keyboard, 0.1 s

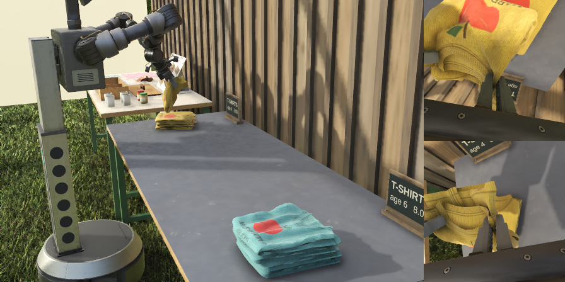R -210 424 2431, 43 80 41, 35 28 -90, 8. L -227 422 2558, 55 80 -22, -1 27 96, 8. Base. Camera 673, -1 29 96, 100 3 0

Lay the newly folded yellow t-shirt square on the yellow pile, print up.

R> a10 f4 w3 e1 L> a7 f4 w3 e1
